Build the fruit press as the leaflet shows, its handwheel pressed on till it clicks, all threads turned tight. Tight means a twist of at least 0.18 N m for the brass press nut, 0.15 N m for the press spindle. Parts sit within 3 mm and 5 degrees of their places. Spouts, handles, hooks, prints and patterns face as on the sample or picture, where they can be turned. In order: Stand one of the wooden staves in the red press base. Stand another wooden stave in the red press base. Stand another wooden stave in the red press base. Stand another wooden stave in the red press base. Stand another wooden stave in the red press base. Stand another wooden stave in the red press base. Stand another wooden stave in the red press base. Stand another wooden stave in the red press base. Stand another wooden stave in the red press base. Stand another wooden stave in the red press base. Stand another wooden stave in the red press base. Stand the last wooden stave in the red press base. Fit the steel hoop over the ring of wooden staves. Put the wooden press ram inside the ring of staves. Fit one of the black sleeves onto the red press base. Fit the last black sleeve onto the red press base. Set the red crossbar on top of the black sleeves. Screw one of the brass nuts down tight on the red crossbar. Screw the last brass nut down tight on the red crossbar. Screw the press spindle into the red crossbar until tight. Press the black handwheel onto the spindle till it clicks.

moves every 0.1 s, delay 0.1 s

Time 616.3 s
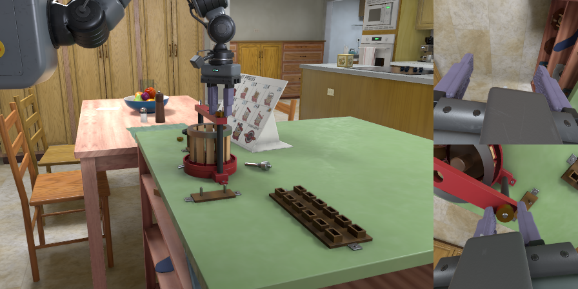C515 R503549497500600500590500457034e467434546 L325525583500600499599500515094e282415528

R500500500501445500500
R500500500500445500500
R500500501500445500500
R500501500500446500500
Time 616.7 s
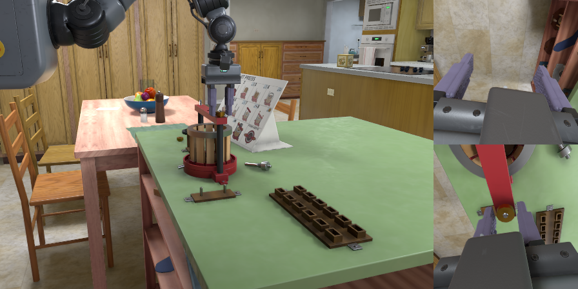C515 R503550497500600500592500538034e469438550 L325525583500600499599500515094e282415528

R500501499501446500500
R500500500501445500500e502507504
R500500500500445500500
R500500500500445500500
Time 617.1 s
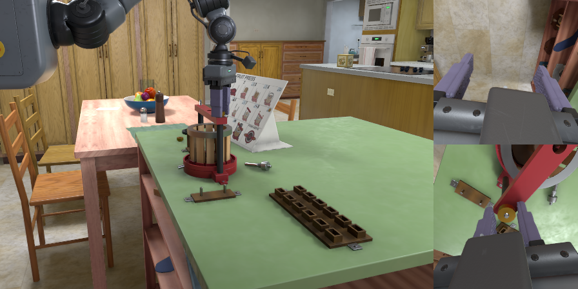C515 R503550497500600500535500594034e470442553 L325525583500600499599500515094e282415528

R500500500501445500500
R500500500500445500500
R500501500500446500500
R500501500501446501500
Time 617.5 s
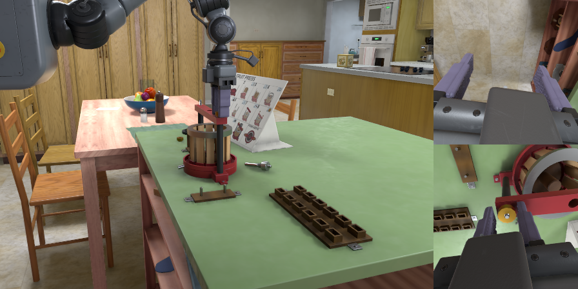C515 R503550497500600500454501589034e471447556 L326525583500600499599500515094e282415528

R500500500500445500500
R500500500500445500500e501506505
R499500500500445501500
R500500500501445501500
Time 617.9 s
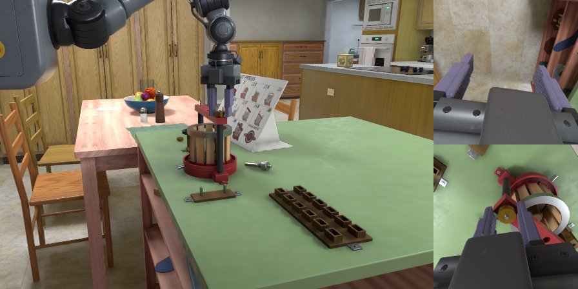C515 R503550497500600499404501526034e472450558 L325524583500600499599500515094e282415528

R500501500501445500500
R500501500501445500500
R500500500500449500500
R500500500500469500500
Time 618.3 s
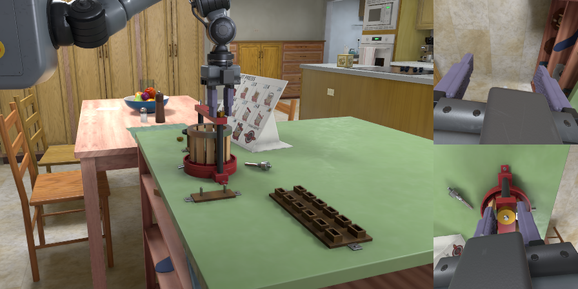C515 R503550497500600500416500446034e474454560 L325525583500600499599500515094e282415528

R500500500500489500500
hold
R500500500500500500492
hold
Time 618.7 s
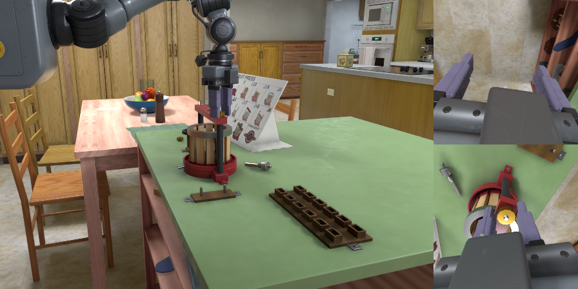C515 R503550497500600500434500425034e474456560 L325525583500600499599500515094e282415528

hold
hold
R500500500500500500492
hold
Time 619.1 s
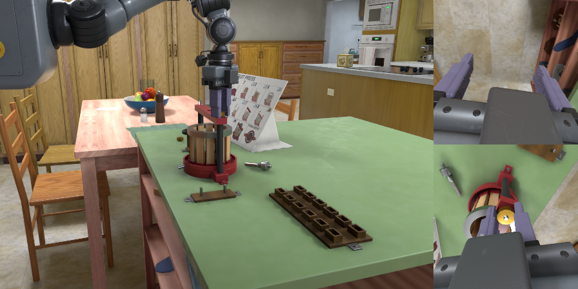C515 R503550497500600500434500425024e474456560 L325525583500600499599500515094e282415528

hold
hold
R500500500500521500492
R500499500500541500500
R500499500500548500500
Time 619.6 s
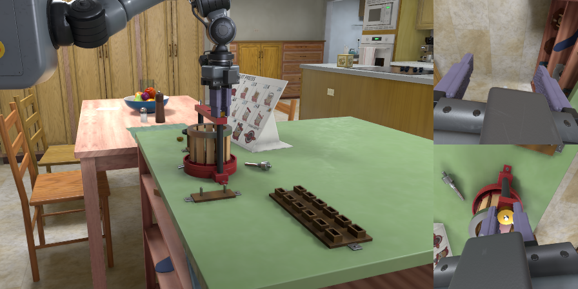C515 R503550497500600500420500441023e474455560 L325525583500600499599500515094e282415528

R500499500500548500500e497489496
R500499500500548500500
R500498500499548500500
R501498500499548500500
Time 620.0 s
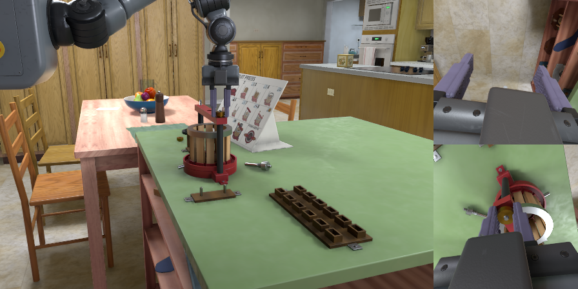C515 R503550497500600500400500509023e473451558 L325525583500600499599500515094e282415528

R501498500500549500500
R501497500500549500500
R501497500500545500500
R501497500500528500500
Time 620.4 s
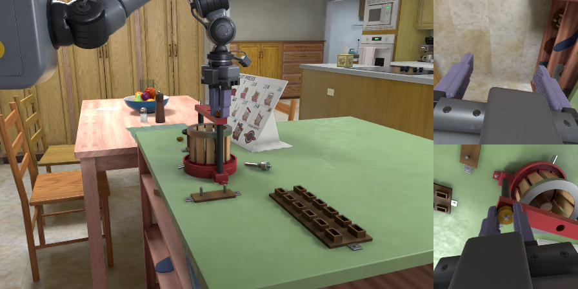C515 R503550497500600500432500573023e472448557 L325525583500600499599500515094e282415528

hold
hold
hold
R501497500499521499500
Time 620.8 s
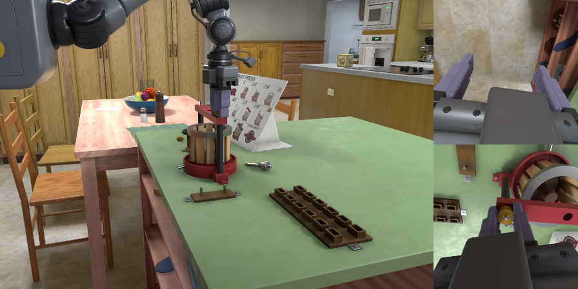C515 R503550497500600500444500583023e472447556 L325524583500600499599500515094e282415528

R501497500499542499500
R502497500500549500500
R501498500500550500500e497488493
R501498499499550500500
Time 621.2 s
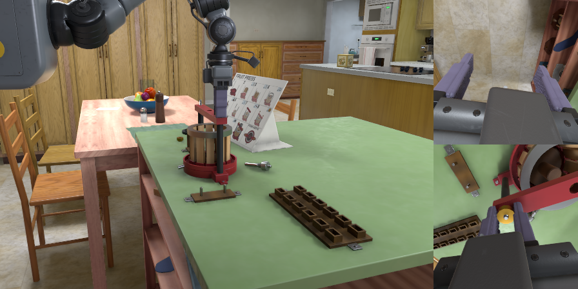C515 R503550497500600500497500600025e471445555 L325524583500600499599500515094e282415528

R500498499499550500492
R500499499499550500500
R500499500500550500500
R500499500500550500500
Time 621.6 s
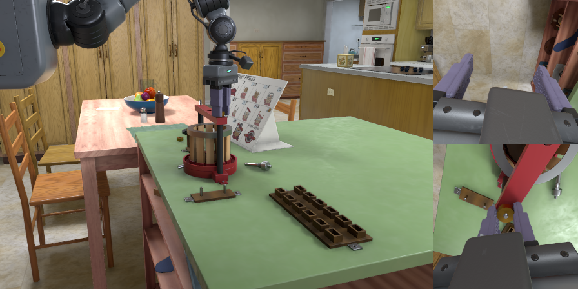C515 R503550497500600500565500576025e470441552 L325525583500600499599500515094e282415528

R500500500500547500500
R500500500499529500500
R500500501500510500500
hold
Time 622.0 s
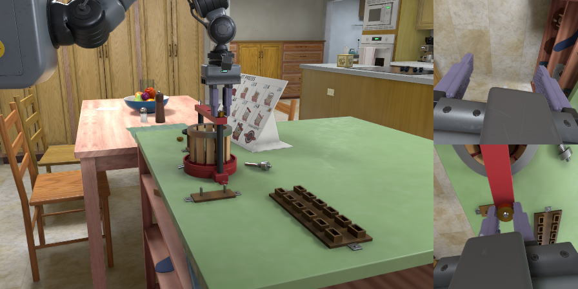C515 R503550496500600499595500532024e469438550 L325525583500600499599500515094e282415528

hold
hold
hold
R500500501500500500514
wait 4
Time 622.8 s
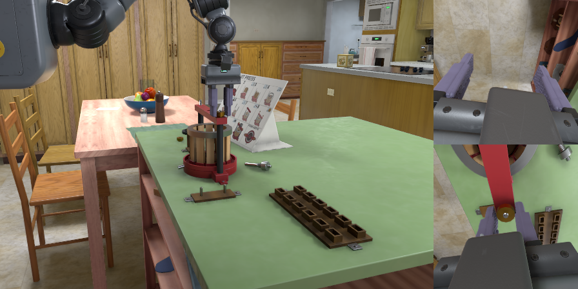C515 R503550497500600500595500532036e469438550 L325525583500600499599500515094e282415528

hold
R500496500
R500490501
R498480505500498500506
